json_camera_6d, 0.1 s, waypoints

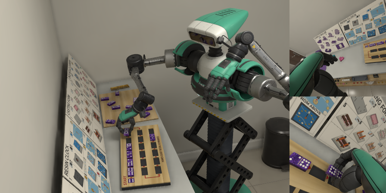R -96 178 1684, 0 83 56, -100 0 0, 21, tips 15 29 124, 23 65 125, 6 64 125, -10 43 56, -22 42 51. L 275 -13 1224, 4 89 45, 83 -28 48, 96, tips 15 12 123, 21 -106 124, 4 -106 125, -13 -107 122, -28 -104 102. Base. Camera 992, -7 -88 -46
{"right": {"position": [-0.096, 0.178, 1.684], "rotation": [0.002, 0.556, -0.831, -1.000, -0.001, -0.003], "gripper": 0.021, "thumb": [0.015, 0.029, 0.124], "index": [0.023, 0.065, 0.125], "middle": [0.006, 0.064, 0.125], "ring": [-0.010, 0.043, 0.056], "little": [-0.022, 0.042, 0.051]}, "left": {"position": [0.275, -0.013, 1.224], "rotation": [-0.553, -0.356, 0.753, 0.832, -0.282, 0.478], "gripper": 0.096, "thumb": [0.015, 0.012, 0.123], "index": [0.021, -0.106, 0.124], "middle": [0.004, -0.106, 0.125], "ring": [-0.013, -0.107, 0.122], "little": [-0.028, -0.104, 0.102]}, "base": [0.000, 0.000, 0.000]}

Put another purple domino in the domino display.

{"right": {"position": [-0.085, 0.204, 1.662], "rotation": [0.082, 0.557, -0.827, -0.996, 0.031, -0.078], "gripper": 0.006, "thumb": [0.017, 0.050, 0.117], "index": [0.023, 0.054, 0.122], "middle": [0.006, 0.055, 0.122], "ring": [-0.010, 0.041, 0.056], "little": [-0.021, 0.041, 0.051]}, "left": {"position": [0.274, -0.014, 1.224], "rotation": [-0.553, -0.356, 0.753, 0.832, -0.282, 0.478], "gripper": 0.096, "thumb": [0.015, 0.012, 0.123], "index": [0.021, -0.106, 0.124], "middle": [0.004, -0.106, 0.125], "ring": [-0.013, -0.107, 0.122], "little": [-0.028, -0.104, 0.102]}, "base": [0.000, 0.000, 0.000]}
